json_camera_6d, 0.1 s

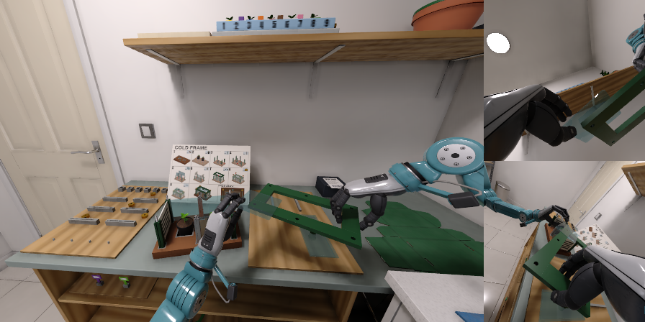R 272 150 403, -11 93 35, -85 -27 45, 31, tips 15 24 124, 23 70 125, 6 70 126. L -7 124 451, 53 -38 76, 4 90 43, 20, tips 15 -29 124, 24 -64 125, 6 -64 125. Base. Head -2 20. Camera 1299, 0 -94 -34
{"right": {"position": [0.272, 0.150, 0.403], "rotation": [-0.508, 0.250, -0.824, -0.854, -0.265, 0.447], "gripper": 0.031, "thumb": [0.015, 0.024, 0.124], "index": [0.023, 0.070, 0.125], "middle": [0.006, 0.070, 0.126]}, "left": {"position": [-0.007, 0.124, 0.451], "rotation": [0.849, 0.194, -0.492, 0.040, 0.904, 0.425], "gripper": 0.020, "thumb": [0.015, -0.029, 0.124], "index": [0.024, -0.064, 0.125], "middle": [0.006, -0.064, 0.125]}, "base": [0.000, 0.000, 0.000], "head": [-0.042, 0.349]}

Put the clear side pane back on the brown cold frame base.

{"right": {"position": [0.272, 0.149, 0.403], "rotation": [-0.508, 0.250, -0.824, -0.854, -0.273, 0.443], "gripper": 0.016, "thumb": [0.017, 0.051, 0.116], "index": [0.022, 0.055, 0.121], "middle": [0.006, 0.054, 0.119]}, "left": {"position": [-0.005, 0.124, 0.450], "rotation": [0.849, 0.194, -0.492, 0.040, 0.904, 0.425], "gripper": 0.020, "thumb": [0.015, -0.029, 0.124], "index": [0.024, -0.064, 0.125], "middle": [0.006, -0.064, 0.125]}, "base": [0.000, 0.000, 0.000], "head": [-0.042, 0.349]}
